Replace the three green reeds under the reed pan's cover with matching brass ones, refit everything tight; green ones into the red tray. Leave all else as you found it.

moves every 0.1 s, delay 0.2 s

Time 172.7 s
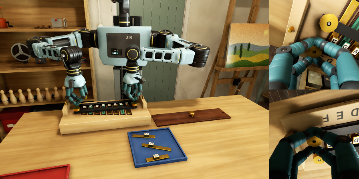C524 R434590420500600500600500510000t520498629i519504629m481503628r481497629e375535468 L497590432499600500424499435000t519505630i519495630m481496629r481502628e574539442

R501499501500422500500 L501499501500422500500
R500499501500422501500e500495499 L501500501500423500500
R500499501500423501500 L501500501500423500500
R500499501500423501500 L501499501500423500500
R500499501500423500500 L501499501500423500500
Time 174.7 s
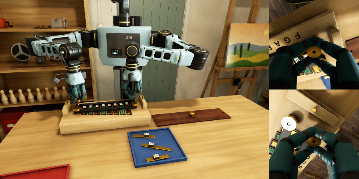C524 R434586420500600500433500574000t520498629i519504630m481503628r481497629e375533468 L497586432500600499598500478000t519505630i519495630m481495630r481501628e573541442

R490494450499527500500 L527495456
R489497441499531500500i500484492m500488494r500515492e526496476 L533498448500501500500
R489504442499530500500t499510495i500482489m500485492r500517490 L533505450500501500500
R490513450499527501500t499512494i500479488m500483490r500519488 L528514457
R493522464499520501500t499513493i500478486m500482489r500520487 L521522469499501500500
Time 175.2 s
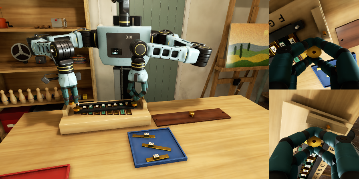C524 R431583405500600501455499589000t520498629i519504630m481503628r481497629e381532462 L505583419500600500597500477000t519505630i519495630m481495630r481501628e577539443

R495528479 L512528482
R497526491r500521487 L506526492
R499520498 L502519498
R500511500499501500500 L500510501
L500504501
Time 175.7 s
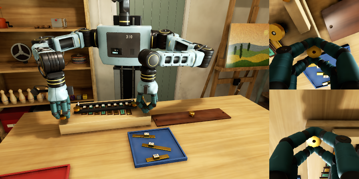C524 R429591390500600501480499598000t520498629i519504630m481503628r481497629e390534456 L514591406500600500597500476000t519505630i519495630m481495630r481501628e580541445

R500501501
R500499501499500500500 L500500501
hold
hold
Rt499512493r500520487 L500499501t499490495i500516491m500515491r500488493
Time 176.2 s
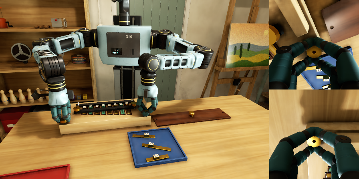C524 R429594390500600500481500598000t520498629i519504630m481503628r481497630e390536456 L514594406500600500597500476000t519505630i519495630m481495630r481501628e580542446

Rt499506496i500486491m500489493r500513492 Lt499498499i500505498m500504498r500499499
Rt499494500i500501498m500503500r500498499 L500498501t500506501i500494501m500494501r500508502
R500497501t499486502i500512501m500513502r500488501 L500497501t500511501i500489501m500487502r500515502
R500493501t499485503i500515502m500515503r500485502 L500493501t499510501i500489501m500485502r500517502
R500487501t499487502i500514502m500515503r500486502 L500487501t499508500i500491500m500491500r500514501
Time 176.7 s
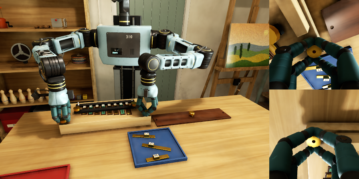C524 R429594390500600500481500598000t520495629i519504629m481504628r481496629e390536456 L514594406500600500597500476000t519509630i519492630m481493630r481505629e580542446

R500480502t500495501i500507501m500507502r500493501 L500480501t499503500i500496500m500497500r500505501
R500475502500501500500t500499500i500501500m500502500r500498500 L500475502500502500500i500499500r500500501
R502475503500508500500t500502500i500499500m500499500r500501500 L499476502500508500500t500499500r500498500
R504477506500518500500 L497479504500517500500r500498500
R510479512500535500500e499491500 L491480507500533500500e497497497
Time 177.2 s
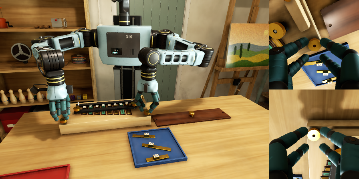C524 R429587390500600499481501598020t519482631i519518631m481518631r481482631e389534456 L514587406500600500597500475019t518518631i519482631m481483631r481519631e580540445

R516480519500550500500e497491502 L484480513500548500500e491491493
R523486527500561500500e496494503 L475484519500560500500e484493490
R527493532500563499500e496498502 L468489524500566500500
R524500529501554499500 L465496526500567500500
R518504522501540499500 L466502526500564500500
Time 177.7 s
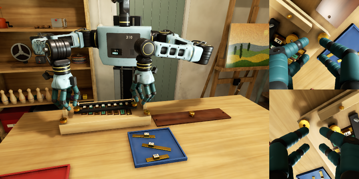C524 R434580396499600499539501592018t519483631i519517631m481517631r481483631e388530457 L508580410500600500568500427018t518517631i519483631m481483631r481517631e577536443

R511504513501524500500 L472504521500553500500
L480505515500538500500
L489503509500522500500
hold
hold
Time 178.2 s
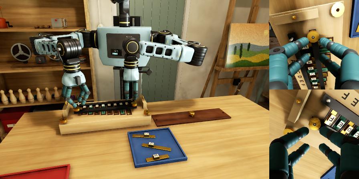C524 R440581403499600500576501565018t519483631i519517631m481517631r481483631e387531457 L496580418500600500498500400018t518517631i519483631m481483631r481517631e569537439

hold
hold
R500502501t500492500i500507500m500507500r500493500 L501502501t500508500i500493500m500493500r500507500
R500504501 L501505501
R500508501 L500509502
R501512501r500497500 L500512502r500503500
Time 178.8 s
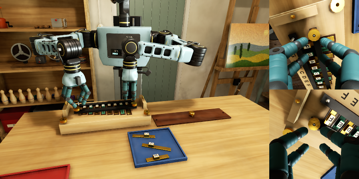C524 R440581403499600500576500565025t519479631i519520631m481520631r481480631e387531457 L495581419500600500492500400025t518521631i519480631m481480631r481520631e568537439

R501515501 L500515502
R501516501 L500516501
R500514502 L500514501
R500511502 L501511501
R500507501 L501507501
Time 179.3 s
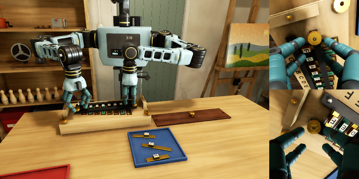C524 R440587403499600500576500565033t519475631i519524631m481524631r481476631e387533457 L495587419500600500493500400033t518525631i519476631m481476631r481524631e569539439

R500504501 L500504501
L500502501
hold
hold
hold
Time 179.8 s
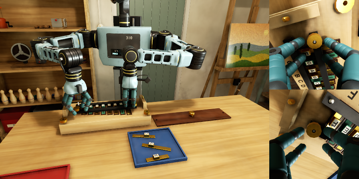C524 R440589403499600500576500565033t519475631i519524631m481524631r481476631e387535458 L495589419500600500493500400033t518525631i519476631m481476631r481524631e569541440

R500500501t500511500i500490500m500495500r500510500 L500500501t500489500i500510500m500510500r500495500
R500501501
Rt500506500i500495500m500495500r500505500 Lt500495500i500505500m500505500r500495500
Rt500500499i500500499m500495500r500504500 Lt500502500i500500499m500504500r500495500
R501500501500500499500i500500499m500495500 Li500500499r500495500
R501500501t500504499i500497499m500499500 Lt500491497i500512496m500509497r500491497
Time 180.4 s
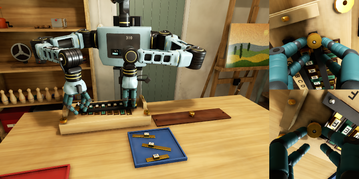C524 R440589403499600500576501565023t519481632i519520632m481519631r481484631e386535458 L495589419500600500493500400023t518520632i519480632m481484631r481519631e569541440

Rt500516494i500479492m500483492r500518491 Lt500478491i500530486m500526486r500474487
Rt500527487i500463480m500467480r500533479 L501500501t500468484i500543473m500538473r500463474
Rt500533481i500455469m500461471r500538470 Lt500467481i500545468m500533473r500467474
Rt500531483i500457471m500471479r500528478 Lt500469483i500543470m500529478r500471478
Rt500529484i500458472m500473480r500527480 Lt501470484i500542471m500527479r500472479
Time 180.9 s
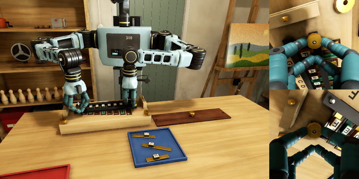C524 R440590403500600500576500565019t519483631i519519631m481506627r481496626e386535458 L495590419500600500492500400019t518518631i519483631m481496626r481506627e569541440

R501499502500499500500t500529485i500459473m500473481r500526481 L501499501500499500500i500542472r500473480
R502499503500492500500t499528485m500474481 L500499500500493500500t501471485m500527480
R503499504500485501500i500459474m500474482r500525482 L501499499500485500500t500471485i500541472m500526480
R503499504499479501500 L501499498499478500500
R504499505499476500500 L501499497499475500500
R504499505500474500500 L501499497500474500500i500541473r500473481
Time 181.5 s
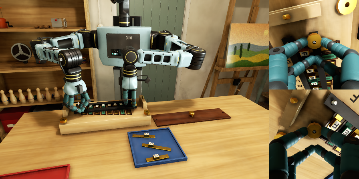C524 R440590403500600500569500572019t519483630i519518631m481506627r481496626e386535458 L495590419500600500501500400019t518518630i519483631m481496626r481506627e569541440

R503499505500474500500 L502500497500474501500
R503499505500474500500 L502500497500474501500
R503499505500475500500e500497500 L502499498500476500500
R502499504500482500500 L502500499500483500500
hold
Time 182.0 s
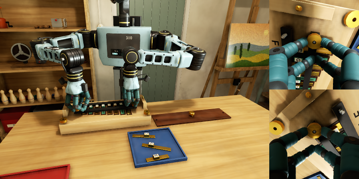C524 R441590405500600500540500592019t518483630i519518631m481506627r481496626e386535458 L495590417499600500537500407019t518518630i519483631m481496626r481506627e569542440

L501499501499496500500
R501499502
hold
hold
Rt500515494i500477490m500486492r500513492 Lt500485495i500523490m500514492r500486492
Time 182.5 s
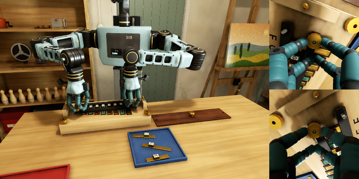C524 R441590405500600500528500596019t518483630i519518631m481506627r481496626e386534458 L496590416500600500548500412019t518518630i519483631m481496626r481506627e569542440

R500498502t500501500i500501500m500499500r500499500 L502499502t499500500i500499500m500501500r500501500
R492498505t500498500i500502500m500502500r500498500 L509499506t500502500i500498500m500498500r500502500
R485499507t500497500i500504500m500504500r500497500 L515499509t500504500i500496500m500496500r500503500
R485499506t500497500i500504500m500504500r500497500 L514500509i500496500m500496500r500503500
R491500504t500497500i500502500 Li500498500m500492501r500506501
R496500501t500499500m500507502r500491502 L503500502i500499500m500489503r500509502
Rm500509503r500489503 Lm500490503r500508502
